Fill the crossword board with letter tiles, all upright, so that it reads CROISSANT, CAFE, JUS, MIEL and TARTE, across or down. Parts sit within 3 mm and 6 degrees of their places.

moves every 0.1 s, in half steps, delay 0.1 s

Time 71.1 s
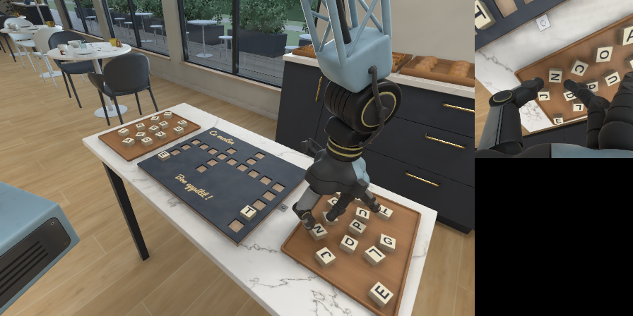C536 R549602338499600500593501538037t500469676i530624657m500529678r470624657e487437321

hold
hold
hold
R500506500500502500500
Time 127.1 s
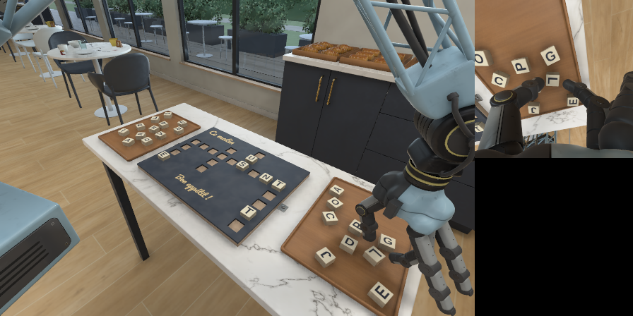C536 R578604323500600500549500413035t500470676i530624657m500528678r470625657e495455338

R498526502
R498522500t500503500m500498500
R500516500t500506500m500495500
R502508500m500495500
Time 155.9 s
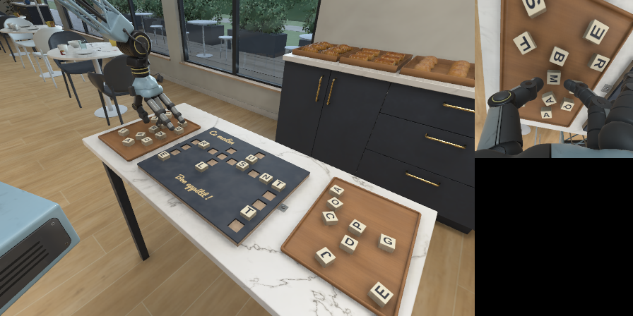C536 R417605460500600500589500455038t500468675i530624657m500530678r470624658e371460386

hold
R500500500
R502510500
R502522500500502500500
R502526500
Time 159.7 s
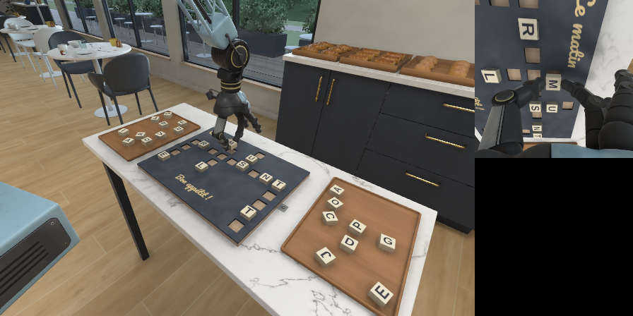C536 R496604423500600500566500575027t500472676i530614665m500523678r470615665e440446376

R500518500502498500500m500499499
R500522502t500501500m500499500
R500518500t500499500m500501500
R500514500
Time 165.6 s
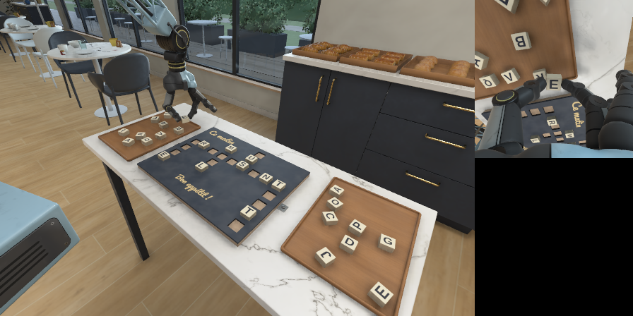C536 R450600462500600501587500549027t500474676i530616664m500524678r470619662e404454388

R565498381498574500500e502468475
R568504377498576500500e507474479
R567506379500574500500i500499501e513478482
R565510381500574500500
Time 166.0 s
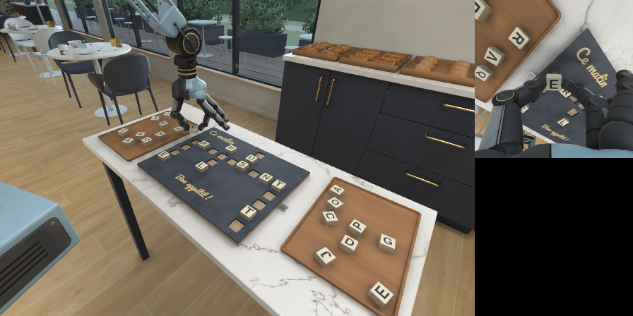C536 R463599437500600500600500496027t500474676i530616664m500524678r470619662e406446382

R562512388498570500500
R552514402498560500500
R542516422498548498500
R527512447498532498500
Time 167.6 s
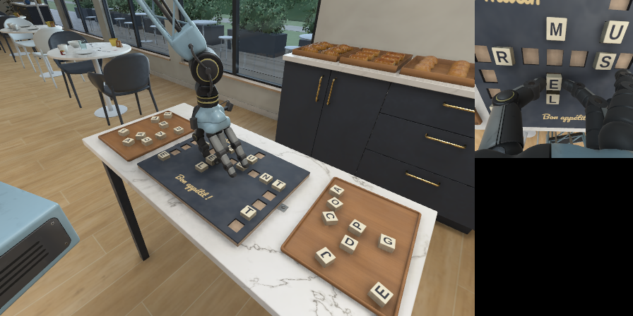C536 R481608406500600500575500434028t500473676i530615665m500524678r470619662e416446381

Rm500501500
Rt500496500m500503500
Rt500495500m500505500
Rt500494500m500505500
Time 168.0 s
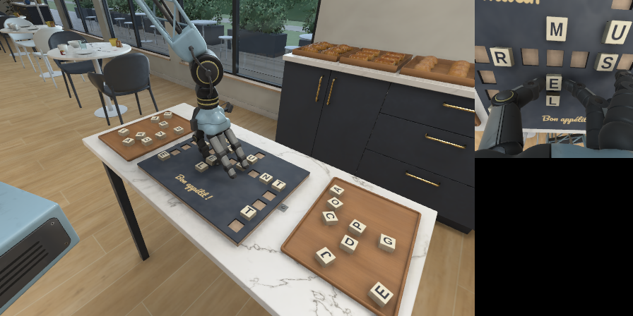C536 R481609406500600500575500434030t500472676i530615665m500525678r470619662e417446381

R500500500t500495500m500505500
R500496500t500496500
R500488500
R494480503t500501500i500504497m500499500r500502498
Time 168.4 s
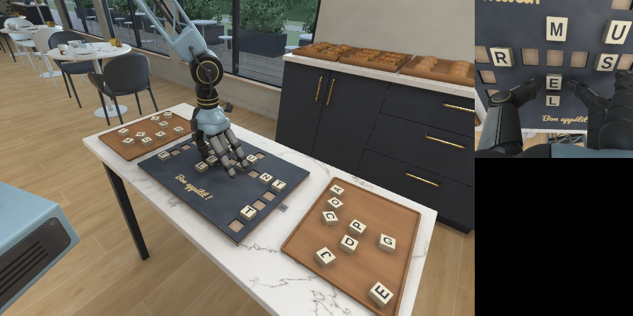C536 R481608406500600500575500434041t500467676i530615665m500531678r470619662e417446381

R485474509t500502500i500507495r500504497
R467472518500498500500i500508494r500505496
R448472527500496500500i500506495m500499500
R422478542500492500500i500503497r500503497e430490492
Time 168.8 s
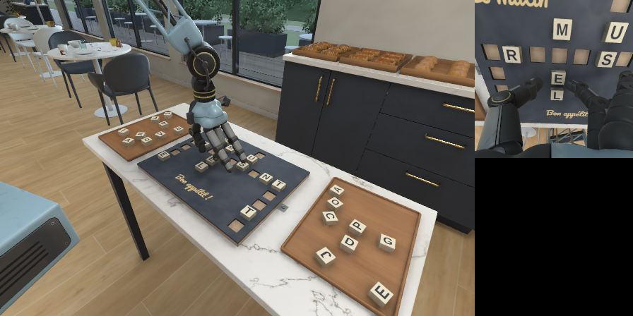C536 R479604407500600500575500434040t500467676i530620661m500530678r470620661e412443379

R403484553500492500500r500502498
R390492559500492500500i500503497r500503497
R385498562500490500500
R383500564500490500500r500504496
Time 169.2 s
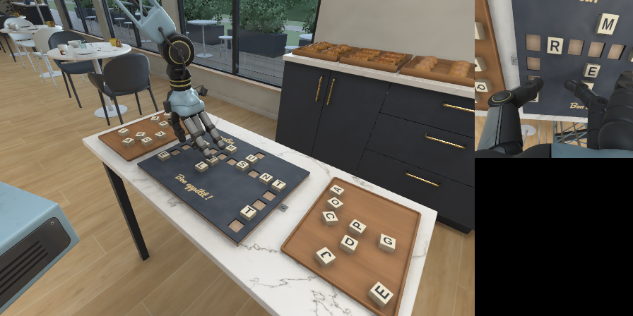C536 R458600418500600500579500438039t500468676i530621660m500530678r470622660e396441377

R381500565500490500500
R383500562500490500500i500504496
R383500562500488502500r500504496e426520494
R383504562500490502500r500503497e428524496
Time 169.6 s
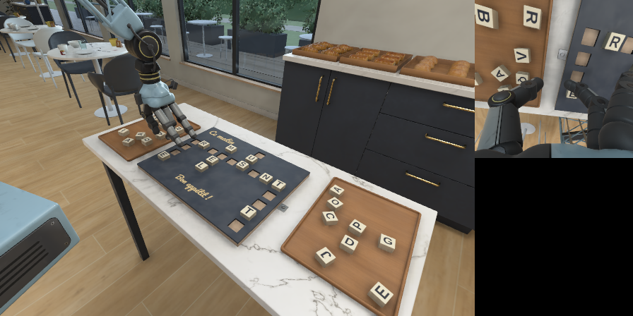C536 R433600431501600500583499444039t500468676i530622659m500530678r470622660e380444375

R383506562500490500500i500503497
R385510562500490500500
R390514559502490502500i500503497
R407516550502492502500r500503497
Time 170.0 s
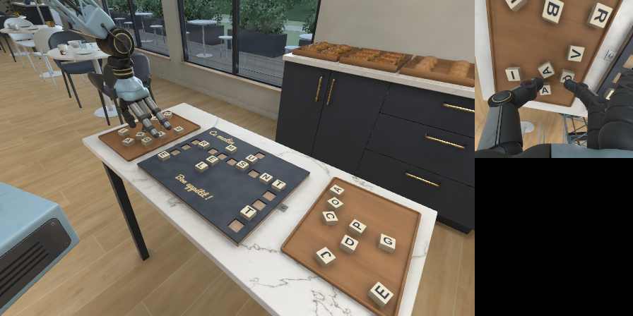C536 R407601444501600499587499451039t500468676i530621660m500530678r470621660e364450375

R425514539502494502500
R450512527500496502500i500503497
R470506517r500503497
R487502506
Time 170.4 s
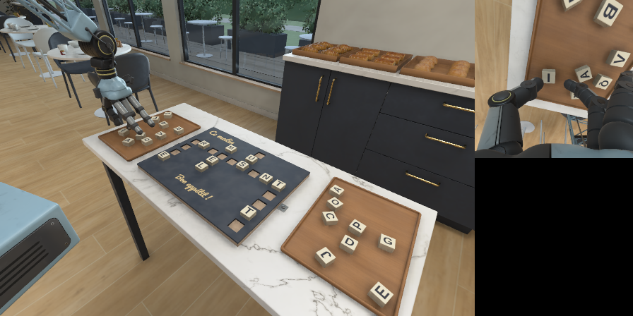C536 R392604452500600500589499455039t500468676i530621660m500530678r470620661e357456376

R496500501502498500500i500503497
Rr500503497
R502500500
Ri500503497r500506495
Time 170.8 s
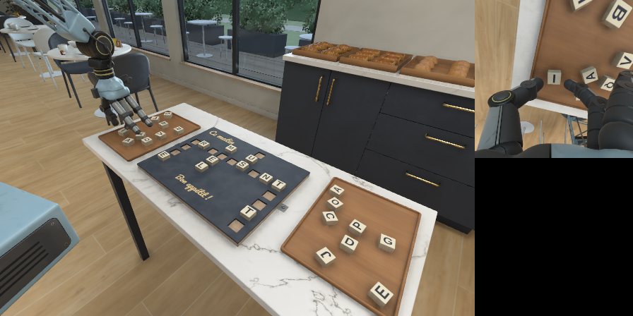C536 R389604454500600500590500456039t500468676i530619662m500530678r470618663e356456376

Rr500507494
R502506498i500503497
R502518498i500507494
R502526498e496518511
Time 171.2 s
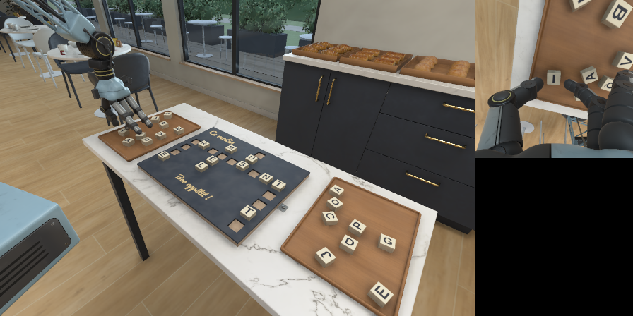C536 R389605454500600500590500456039t500468676i530617663m500530678r470624658e356456376

R500526500e496518511
R500518500500502500500t500503500m500496500e497512509
R502512500t500504500m500495500e499508506
Rt500504500m500495500
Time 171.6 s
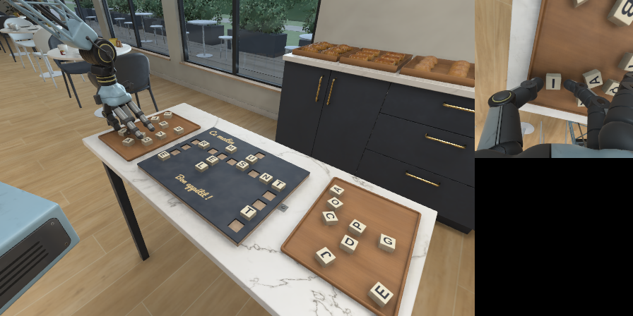C536 R389610454500600500589500455036t500469676i530625657m500528678r470625657e356460378

R500502498t500504500m500495500
Rt500504500m500495500
Rt500504500m500495500
Rt500501500m500498499
R500496500i500498502m500497499r500498502
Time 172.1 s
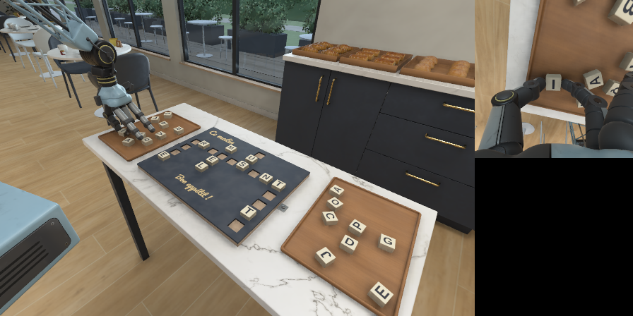C536 R389611454500600500589500455027t500473676i530625657m500523679r470625657e356460379

R500490500i500496503r500496503
R504478499500498500500t500502500i500495504m500495499r500496504
R508468497500494500500t500503499m500496499r500497503
R519462493500484500500i500495504r500495504
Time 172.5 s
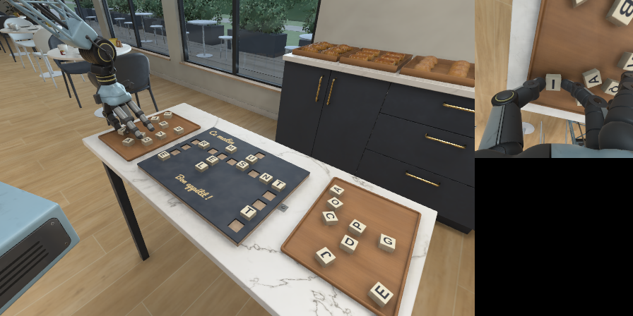C536 R390608454500600500590500456027t500472676i530621660m500523678r470621660e356459378

R536462486500470500500i500495504r500497502
R557466478498454500500
R576474469498438500500
R587484465498430500500
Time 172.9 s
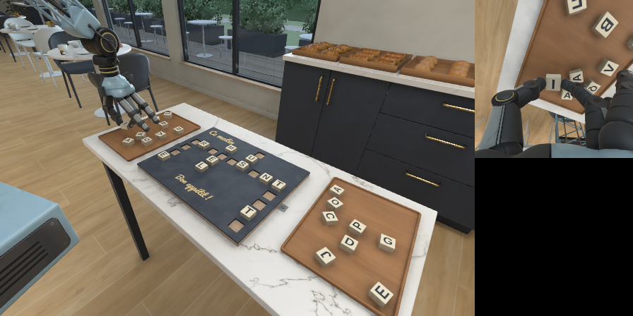C536 R397601451500600500597500476027t500473676i530616664m500523678r470613666e363451375

R591494462498426500500e587464501
R593498462498424500500e587470501
R593500462498422500500
R595500462500422500500
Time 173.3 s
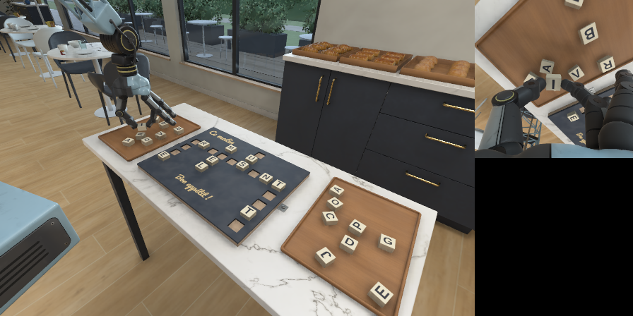C536 R416599443500600500595500530027t500473676i530615665m500523678r470612667e382443375

R595498462500422500500
R595498462498422500500
R593500462498424500500
R593500462500426500500
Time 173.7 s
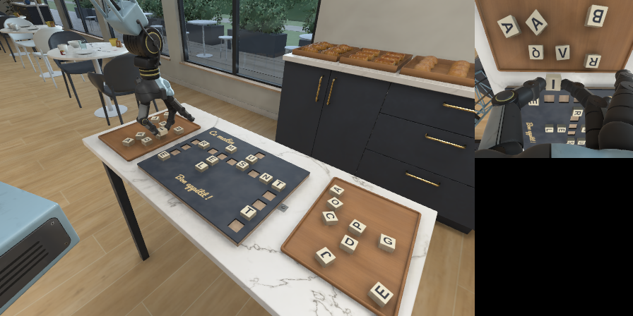C536 R436599435500600500563500578027t500473676i530615665m500523678r470612667e403437373

R591498462500426500500
R591500462500424498500
R591504462498424498500
R589504463498426500500e585500475
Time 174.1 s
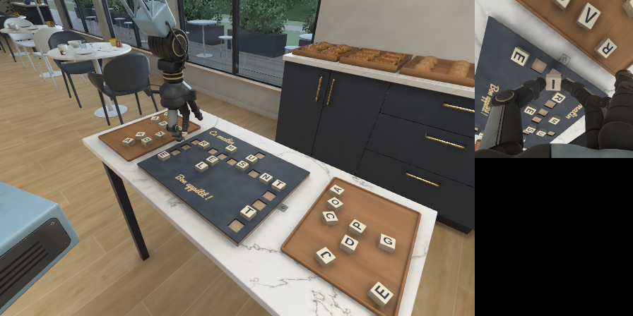C536 R456599427500600500511500599027t500473676i530615665m500523678r470612667e424435369

R591508464500426500500e585504473
R589512465500426500500e587506473
R583514466500432500500e585510473
R572516470500442500500
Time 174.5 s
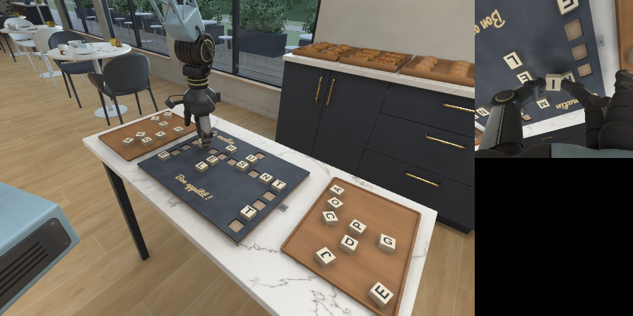C536 R475600420500600500457500590027t500473676i530615665m500523678r470612667e443436364

R555514477500454500500
R536510486500470498500
R519506493500484498500
hold
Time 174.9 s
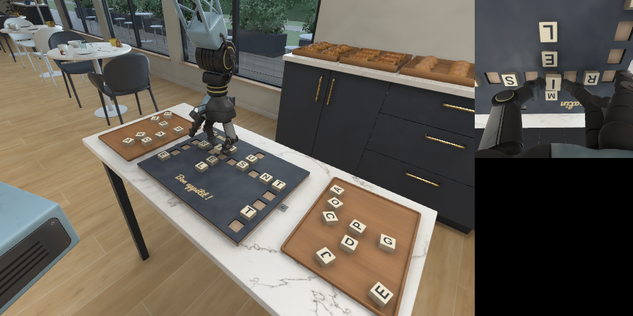C536 R487603415500600500428500570027t500473676i530615665m500523678r470612667e455438359

hold
R500500500500500500500
hold
hold
R498508500
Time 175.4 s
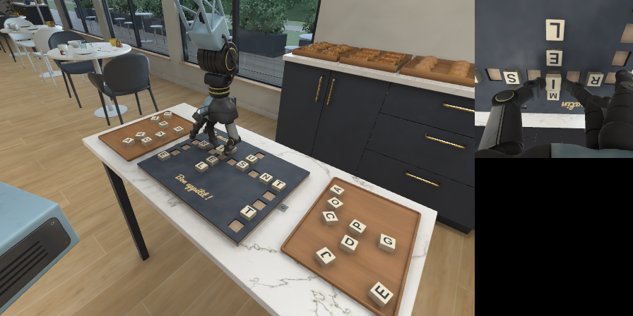C536 R488604414500600500426500568027t500473676i530615665m500523678r470612667e456438359

R498518498500498500500t500502499m500497499r500505496
R500522498t500501500m500499500r500502499
R500518498t500499500m500501500r500501500
R500510500
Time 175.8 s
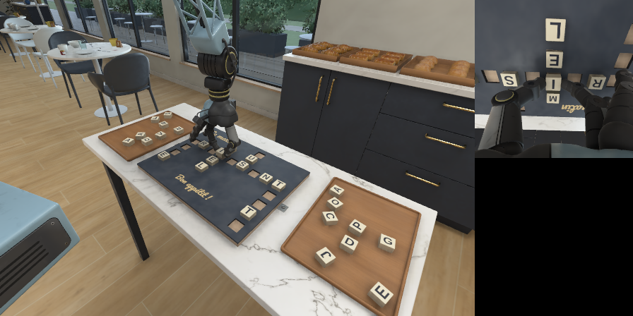C536 R488607414500600500426500567027t500473676i530615665m500523678r470613667e457440361

R500506500t500499500m500501500
Rt500498500m500501500
Rt500496500m500503500
Rt500496500m500505500
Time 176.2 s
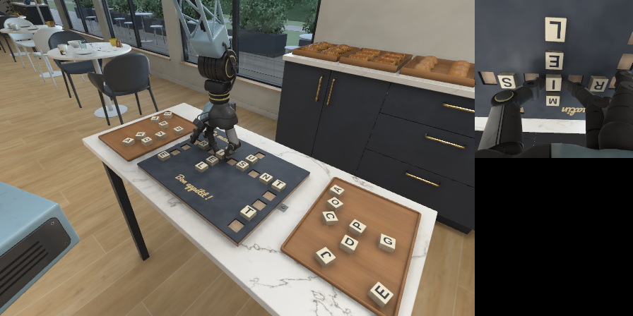C536 R488608414500600500426500567029t500472676i530615665m500524678r470612667e458441361

Rt500498500m500506500
hold
Rm500505501
hold
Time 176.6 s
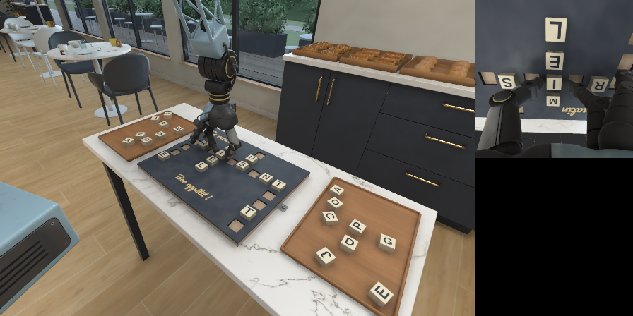C536 R488608414500600500426500567036t500469676i530615665m500528678r470612668e458441361

hold
hold
R498496500
R498490502
R494480503500498500500i500502498r500504497
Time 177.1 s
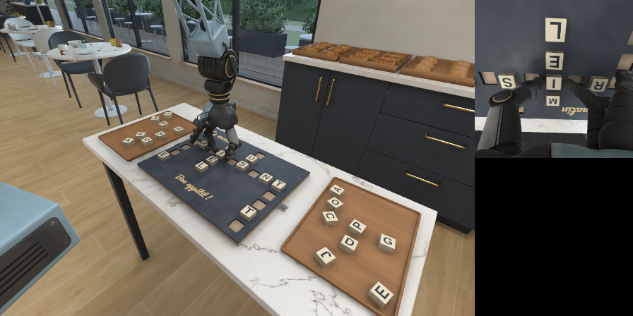C536 R488608414500600500426500567039t500469676i530615665m500531679r470612668e458441361

R487474506500496500500i500506496m500499500r500508494
R467472512500492500500i500507494r500510492
R445472522500486500500i500507494r500509492
R421476534500478500500r500505495
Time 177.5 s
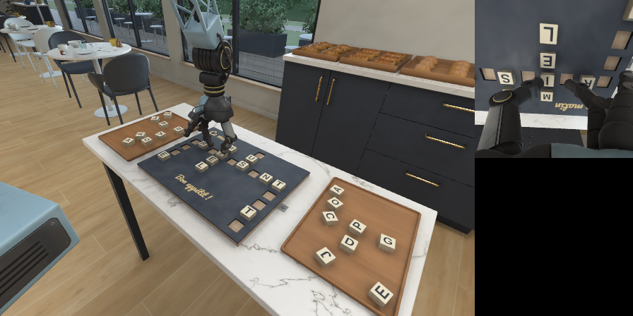C536 R483603416500600500423500564039t500469676i530620661m500531679r470619662e455437359

R403484541500474500500i500503497r500504496
R388494547498470500500r500503497
R383498550498468500500i500501499r500503497
R381500551500468500500e442504530
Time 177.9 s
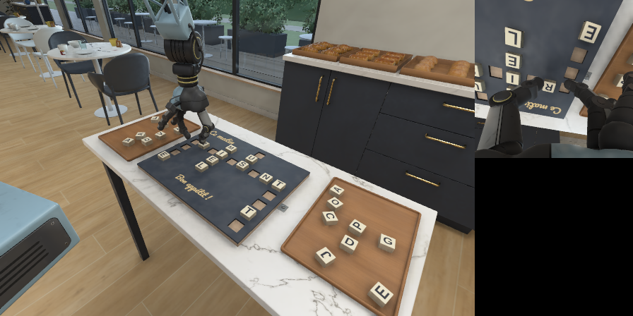C536 R462600425500600500411500547039t500469676i530624657m500530679r470618662e445435362

R380500549500468500500r500503497e442506528
R378502549500468502500e446510529
R381506551500468502500r500505496e450514531
R385512550500468500500
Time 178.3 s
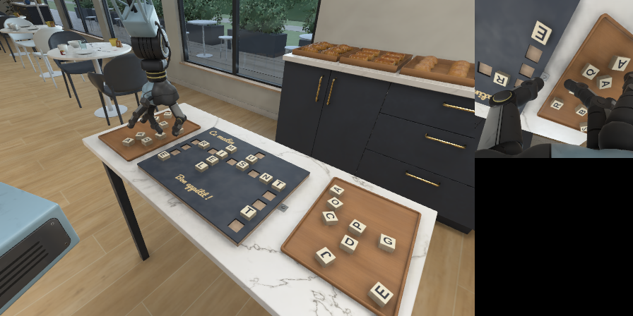C536 R439600434500600500404500527039t500469676i530624657m500530679r470616664e432436368

R388516545500470500500r500505496
R405516538502474502500r500505496
R426514531502480502500r500505496
R451512521500486502500
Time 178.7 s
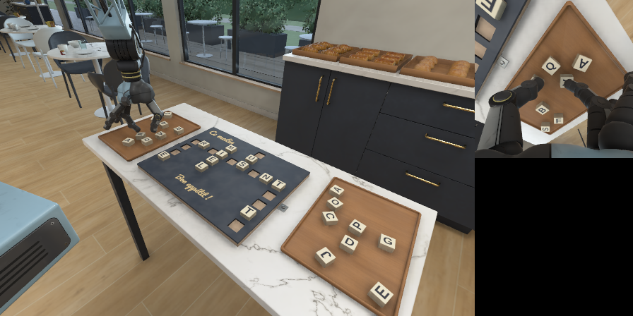C536 R416603444500600500400500505039t500469676i530624657m500530679r470621660e422441375

R468508514500492500500
R487504506
R496500501
hold
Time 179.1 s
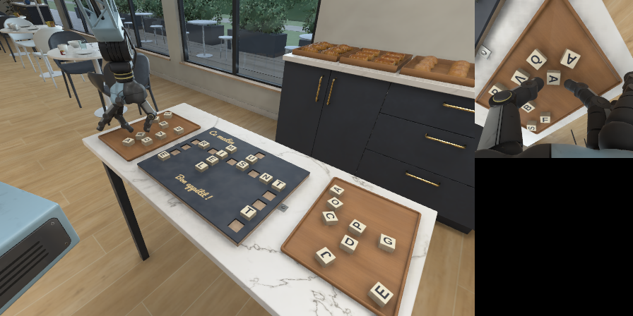C536 R408605447501600500400501498039t500469676i530624657m500530679r470625657e419443378

hold
R500510500
R500522502
R502528502
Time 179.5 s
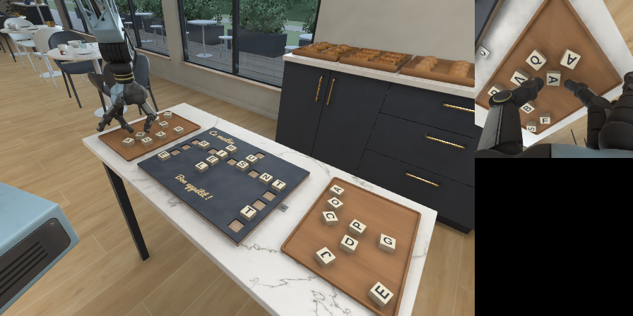C536 R408606447500600500400500498039t500469676i530624657m500530679r470625657e419444379

R502524500t500502500m500497499
R500514500t500505500m500494499
R500506500
R500502500t500505500m500495500
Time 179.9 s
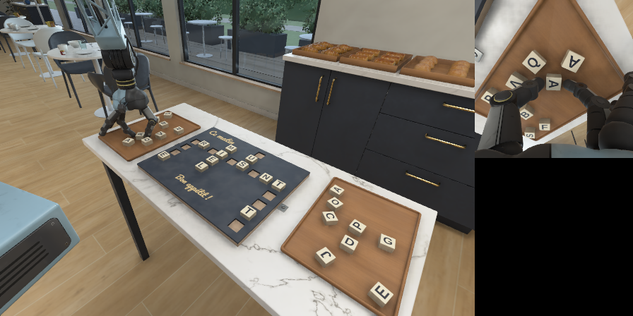C536 R408610447500600500400500498033t500471676i530624657m500527678r470625657e419447381

Rt500505500m500496500
Rt500502500m500496500
Ri500498502m500497499r500498502
Rt500501499i500497503r500495504
R500494500i500496504
R502484500i500495505r500496503
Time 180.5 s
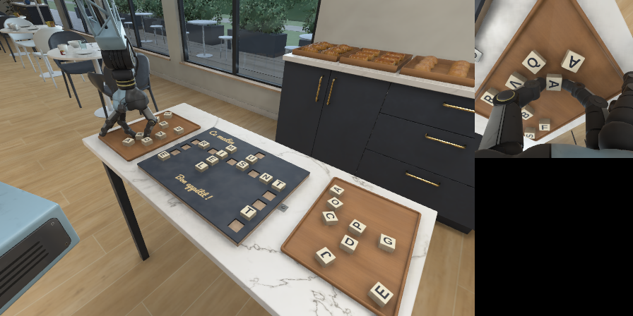C536 R408611447500600500400500498027t500474676i530623658m500524678r470623658e419447381

R506472497500502500500i500493505r500495504
R515466491500508500500i500495504
R533462480500520500500i500498501r500496503
R554462471500534500500i500499501
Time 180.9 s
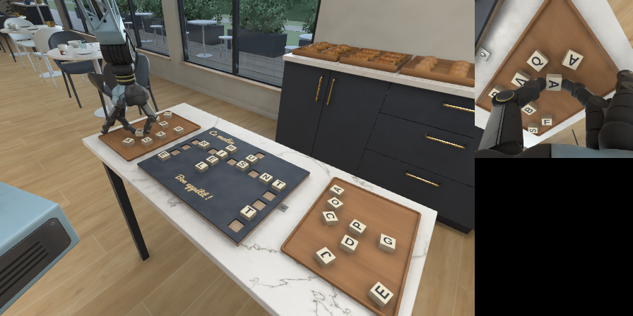C536 R409606447500600500400500500027t500473676i530617663m500524678r470618662e420443378

R580470458500550502500
R599480447500562502500
R614490440500570500500
R617496438498572500500e524480474
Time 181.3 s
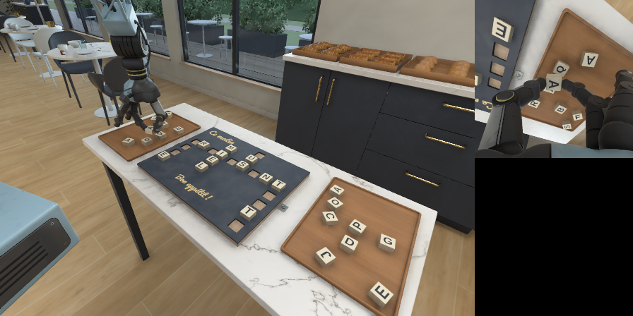C536 R425599438500600500406500535027t500473676i530615665m500524678r470615665e425436370

R619498437498574500500
R621500435500574500500
R621500435500574498500
R621500435500574498500
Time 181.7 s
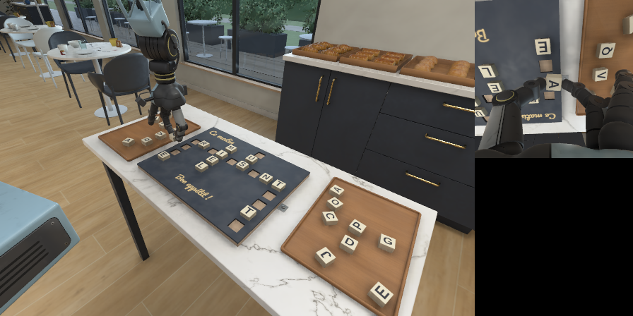C536 R451599425499600500438499579027t500473676i530615665m500524678r470615665e431433365

R619498437500574500500
R621500435500574500500
R621502435498574500500
R617506436498574498500
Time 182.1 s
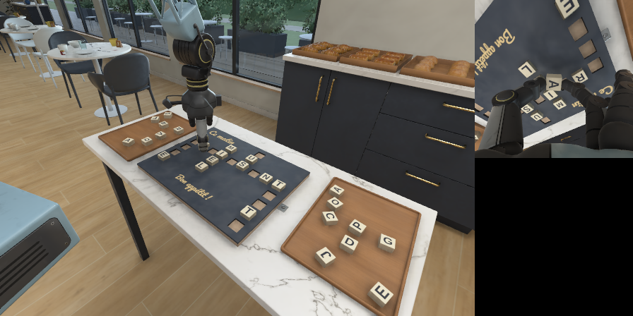C536 R477599411500600501490499599027t500473676i530615665m500524678r470615665e441432360

R615510438500574498500
R612514441500570498500e541522503
R597516449500558500500e538524508
R576516459500546500500
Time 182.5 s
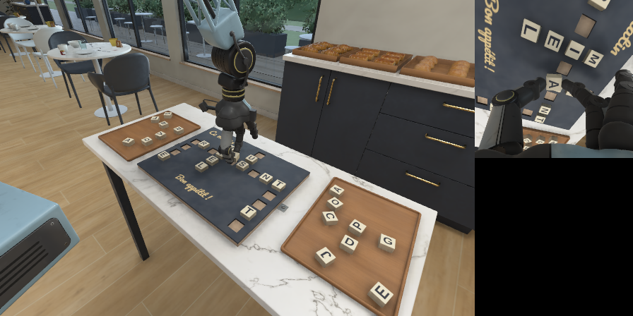C536 R501601398500600500543500590027t500473676i530615665m500524678r470615665e450436360

R552512471500532498500
R530508483500518498500
R511504494500508498500
hold
